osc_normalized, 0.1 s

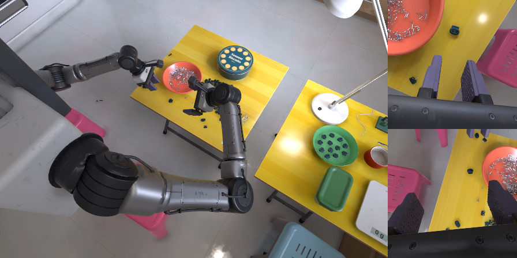R 448 -151 763, -16 77 -62, 91 35 20, 94. L 468 71 672, 15 -43 -89, -93 -36 2, 31. Base. Camera 62 -438 1525, 34 25 -91, 55 -83 -2

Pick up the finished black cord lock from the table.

[0.000, 0.000, 0.000, 0.000, 0.000, 0.000, -1.00, 0.026, -0.116, -0.069, -0.039, -0.016, -0.031, 0.34, 0.000, 0.000, 0.000]
